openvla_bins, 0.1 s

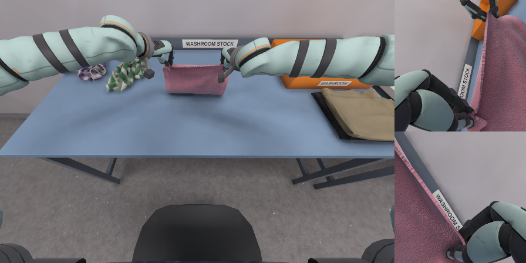R 103 -247 505, 0 10 99, -26 -96 10, 0, tips 12 33 105, 18 41 105, 3 43 105. L -105 -255 490, 1 10 99, -71 70 -7, 0, tips 11 -33 105, 18 -42 106, 4 -46 106. Base. Head 0 46. Camera 1274, 0 -52 -85

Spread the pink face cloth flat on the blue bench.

128 128 128 128 128 128 0 128 128 128 128 128 128 128 128 128 128 128 128 128 128 128 0 128 128 128 128 128 128 128 128 128 128 128 128 128 128
